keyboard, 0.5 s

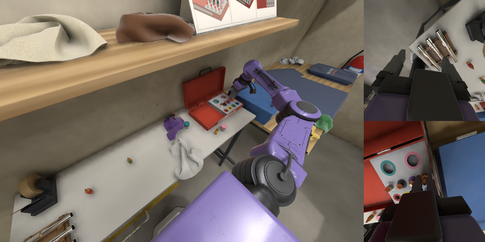R 340 490 667, -13 97 20, 85 1 53, 16. L -465 432 -102, 1 100 0, 21 0 98, 94. Base. Head -38 48. Camera 554, 0 74 67, 100 0 0

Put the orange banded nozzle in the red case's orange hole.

R> f11 w1 x16
